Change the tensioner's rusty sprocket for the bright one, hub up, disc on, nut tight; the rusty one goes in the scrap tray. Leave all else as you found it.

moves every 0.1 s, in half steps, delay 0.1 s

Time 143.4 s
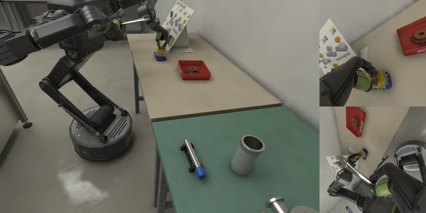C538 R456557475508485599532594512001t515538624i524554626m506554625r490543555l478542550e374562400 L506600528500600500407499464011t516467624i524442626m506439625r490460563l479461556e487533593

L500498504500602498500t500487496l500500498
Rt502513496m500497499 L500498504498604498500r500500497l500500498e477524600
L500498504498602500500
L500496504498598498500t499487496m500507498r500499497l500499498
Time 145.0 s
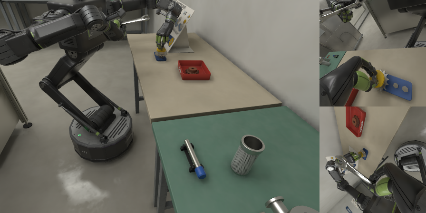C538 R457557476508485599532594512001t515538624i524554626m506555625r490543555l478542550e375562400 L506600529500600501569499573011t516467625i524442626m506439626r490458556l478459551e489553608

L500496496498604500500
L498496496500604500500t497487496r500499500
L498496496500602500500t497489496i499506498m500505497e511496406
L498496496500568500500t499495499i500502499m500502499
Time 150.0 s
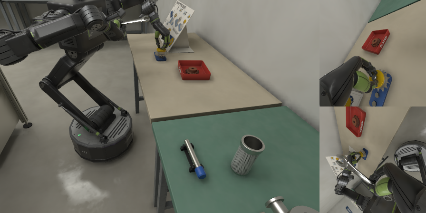C538 R457556476508485599532594512001t516538625i524554626m507554625r490543555l478542550e375562400 L505600528500600501422499563013t515468624i524440626m506440625r490458556l478458551e480540620

L500498502498576500500
L500496502498574500500
L502498502498574500500
L500498500498574500500
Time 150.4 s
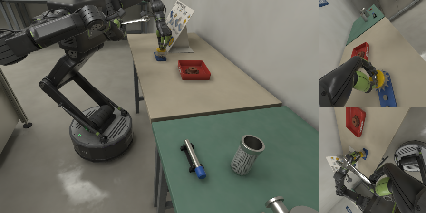C538 R457557476508485599532594512001t516538625i524554626m507554625r490543555l478542550e375562400 L505601528499600501468499595013t515468624i525440626m506440625r490457556l478458551e480544623

L500496502498580498500
L500496502498588498500e526530464
L500498500500596500500
L500498500500604500500e538522424
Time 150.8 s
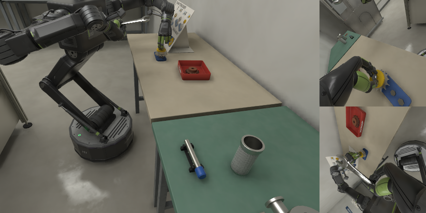C538 R457557476508485599532594512001t516538625i524554626m507554625r490543555l478542550e375562400 L506601528500600500528500596013t516468624i525440626m506440625r490457556l478458551e485551616

L500498500500610500500
L498498500500612498500e533508400
L498498500500612498500
L498498500500614498500i498508497r500499500e519498394
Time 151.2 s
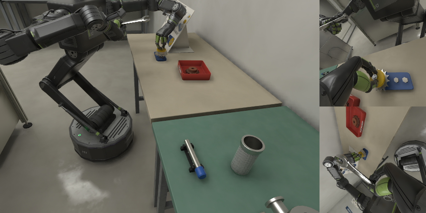C538 R457557476508485599532594512001t516538625i524554626m507554625r490543555l478542550e375562400 L506601528500600500589500546013t516468624i525440626m506440625r490457556l478458551e492553597

L498498500502594500500t500494498i499505498m500502499
L498498500502550500500t500499500i500501500m500501500r500500499
L498498500502508498500t500502500i500498500m500498500r500501500
L498498502502482498500t500504500i500496500m500495500
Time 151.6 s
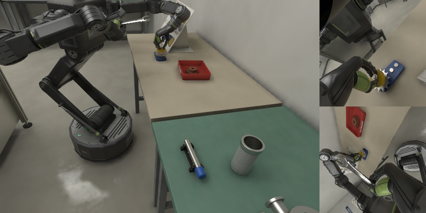C538 R457557475508485599532594512001t516538625i524554626m507554625r490543555l478542550e374562400 L506601528499600499600501497014t517469624i525439626m506440625r490457556l478458551e493553587

L498498504502460500500t499506500i500491499m500493500r500501502l500501501
L500498504502432500500t499506500i499493499r500502503e494500556
L500498504502410500500t499502500i499497500m500497501r500501505l501502505
L500496506500400500500l501501503e479492592
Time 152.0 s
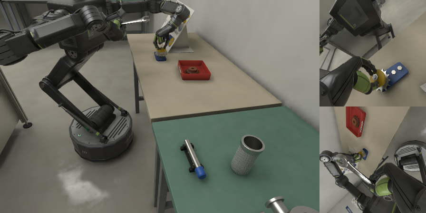C538 R457557475508485599532594512001t516538625i524554626m507554625r490543555l478542550e374562400 L506601528500600501594500534028t516475624i524431625m506433625r490459558l478459552e492553598

L498496504500398500500r500500503l501502504
L498496502500398500500r500500502l501501503e468484586
L498498502500398500500r500500502
Rt501512496i498489495m499496498 L498498502500400500500r500500502l500500502
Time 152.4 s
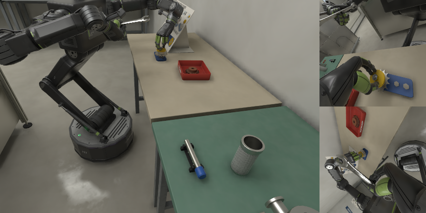C538 R457557476508485599532594512001t516538625i524554626m507554625r490543555l478542550e374562400 L506601528500600501545499589027t515474624i524432626m506432625r490459562l479461557e485550616

L498498502498406500500r500500502e466458548
L498498502498416500500r500500502l500500501
L498498502500422500500r500500502l500500501
L498498502500428500500
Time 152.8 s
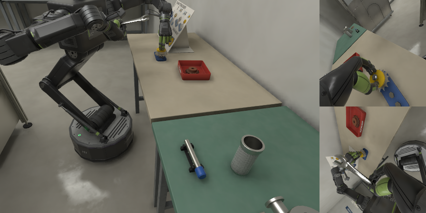C538 R456556476508485599532594512001t515538625i525554626m506554626r490543555l478542550e375562400 L506601528500600501480499598027t515474624i524432626m506433625r490459565l479461559e479541623

L498498500500430500500
L498498500500428500500e506494488
L498498502500422500500e518518480
L500500502500412500500
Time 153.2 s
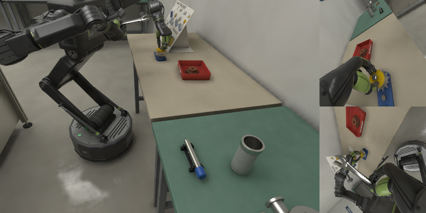C538 R457557476508485599532594512001t515538625i525554626m506554626r490543555l478542550e375562400 L506601528499600500434499575027t515474624i524432626m506433625r490460566l478462559e480540621

L500500502500404500500
L498500500502400500500
L498500500502400500500t500496501i500507500m500505500e527472402
L498500500502402500500
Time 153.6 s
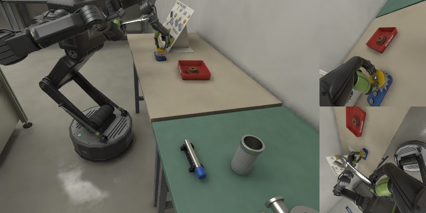C538 R457557476508485599532594512001t515538625i525554626m506554626r490543555l478542550e375562400 L506600528500600499401500514027t515474624i524432626m506433625r490460566l478461559e485535605

L498500502502420502500t500495500i500507499m500505500
L498500504502452502500t500493500i500507500m500505500
L498500504502480500500t500493500i500506500m500505500
L498500504500494500500t500499500i499506500m500503500
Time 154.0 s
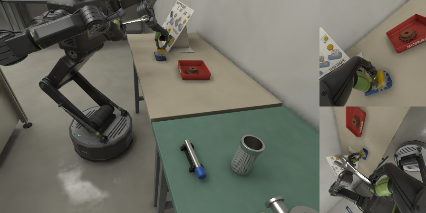C538 R457557475508485599532594512001t515538625i525554626m506554626r490543555l478542550e375562400 L506600528500600500406500467015t515470625i524441626m506439626r490460566l478461559e487534594

Lt501493497i499503498m500502498
Lt501488496i498504497m500504497r500500498l501499498
Lt502483495i498506497m500506497r500500497
L498500502500520500500t501485496l501499497e496496514
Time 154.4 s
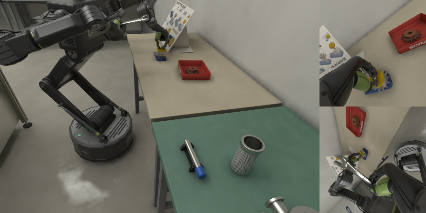C538 R457557475508485599532594512001t515538625i525554626m506554626r490543555l478542550e375562400 L506600528500600499406500466014t515469625i524441625m507439625r490459565l479461558e488534594

L498500504500558500500r500500497
L500500504500588500500r500500497l500500498
L500500506500600500500m499507497l500500498e477522596
L500500504498602500500r500500497l500500498
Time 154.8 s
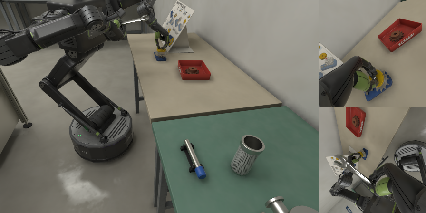C538 R456557475508485599532594512001t515538625i525554626m506554626r490543555l478542550e375562400 L506600528499600500401499511012t516468625i523442625m507440625r490459561l479460555e485536609

L500498504498600498500
L500498504498594498500t499487496m500506498r500499497l500499498e472516564
L502498504498586498500
L502498504498580500500
